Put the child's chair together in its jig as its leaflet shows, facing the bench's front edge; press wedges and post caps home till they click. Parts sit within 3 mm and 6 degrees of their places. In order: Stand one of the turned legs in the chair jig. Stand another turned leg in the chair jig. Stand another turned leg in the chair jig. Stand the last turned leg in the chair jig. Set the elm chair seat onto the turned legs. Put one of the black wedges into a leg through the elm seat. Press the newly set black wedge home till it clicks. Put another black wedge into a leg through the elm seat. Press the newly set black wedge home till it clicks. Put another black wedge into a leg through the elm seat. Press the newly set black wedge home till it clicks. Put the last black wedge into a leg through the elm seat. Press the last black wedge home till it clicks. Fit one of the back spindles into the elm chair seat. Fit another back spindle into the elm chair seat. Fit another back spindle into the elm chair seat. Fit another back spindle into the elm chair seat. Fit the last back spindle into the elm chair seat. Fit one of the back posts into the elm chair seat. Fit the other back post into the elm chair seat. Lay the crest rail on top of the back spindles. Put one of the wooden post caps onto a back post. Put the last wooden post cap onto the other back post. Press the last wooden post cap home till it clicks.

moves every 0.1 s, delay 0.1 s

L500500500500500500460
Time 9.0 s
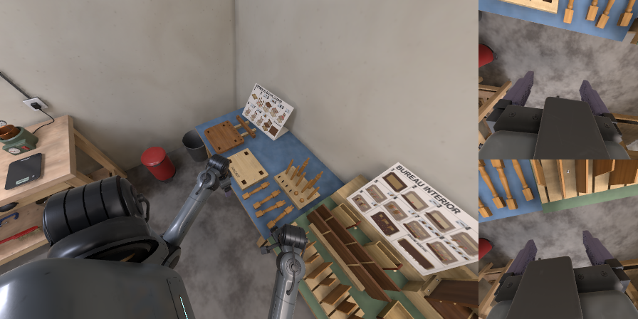C556 R548702271500600500552500414094e519653186 L485698337500600500552500414094e443655258 E559556

R504496495501499498500 L500500500500500500460
R510490486501498496500 L500500500500500500460
R518483475502497494500
R525476467504497491500 L500500500500500500461
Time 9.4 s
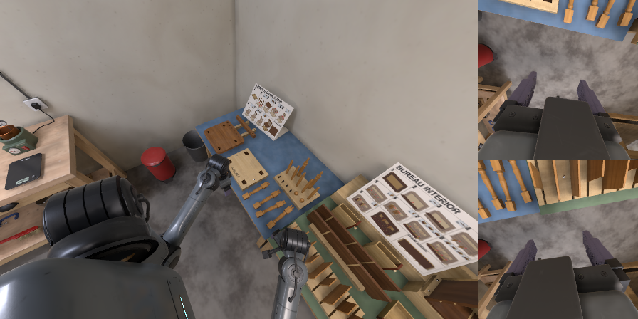C556 R551699267504600501553499415094e519653183 L485698337500600500552500414075e443655258 E559556

R529472461504496489500
R530471459504495488500
R530470459504495488500
R530470459504495488500
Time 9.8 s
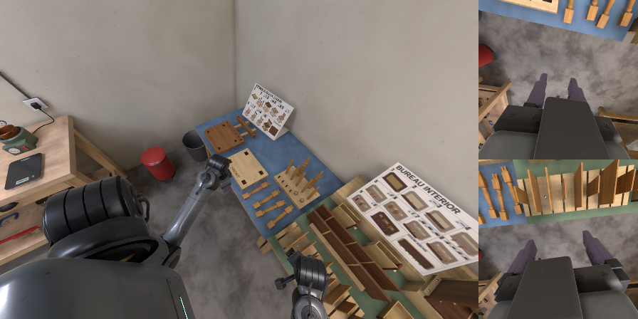C556 R564686250521597509559495419094e522655165 L485698337500600500552500414044e444655258 E559556

R530470459504495488500
R530469459505496489500
R530469459505496489500
R530469460504495488500 L500500500
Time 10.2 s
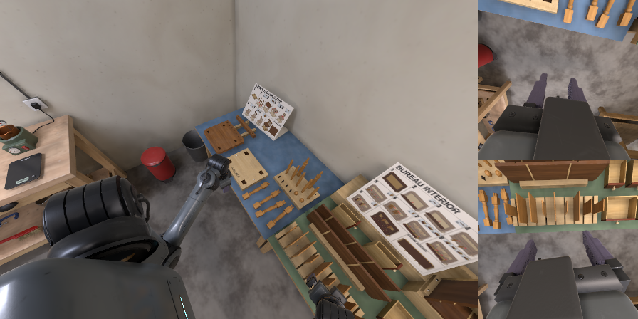C556 R577672232536591518563491423094e521654148 L485698337500600500552500414044e444655258 E559556

R529470461504495488500
R527471464504496489500e457501506
R522477471503497491500e459502521
R515485480502499494500e470501524
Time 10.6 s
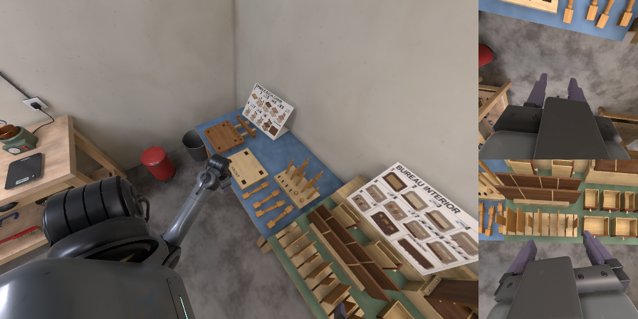C556 R589660215549583527566485427094e505654144 L485698337500600500552500414044e444655258 E559556

R509491488501500496500
hold
hold
hold
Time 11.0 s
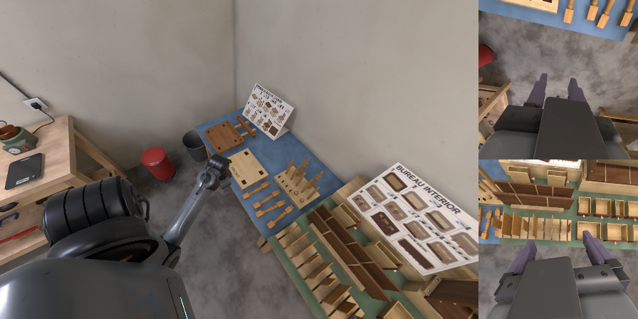C556 R592656211552580529566483427094e496654152 L485698337500600500552500414044e443655258 E559556

hold
L501500500500501500500
L505500502502507500500
L512501505504517501500
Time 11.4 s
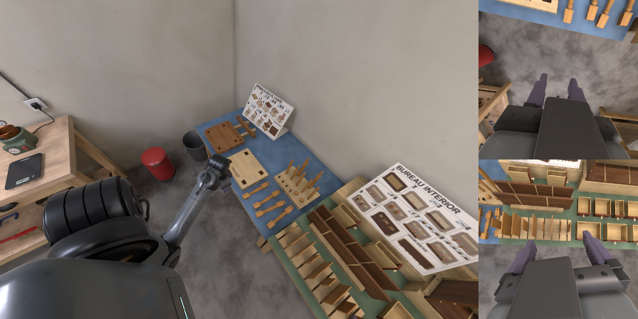C556 R592656211553580528566482427094e497654151 L486698338500600501548501412044e443655258 E559556

L519501508506529502500
L526501509508540502500
L534503506509549503500
L540505502509557505500
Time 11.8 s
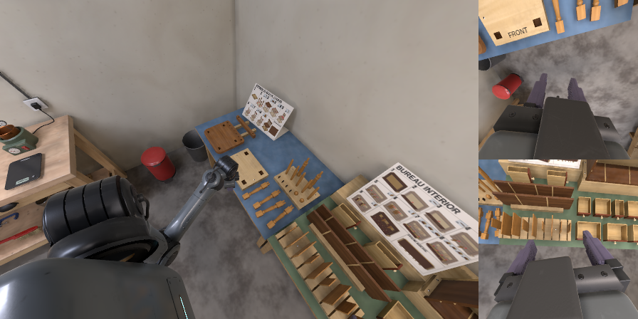C556 R592657211553580528566483427094e497654151 L495698341500599511502511401044e442656262 E559556

L542508496510565506500
L542512487509571507500
L538517476508575509500
L531521468506576510500
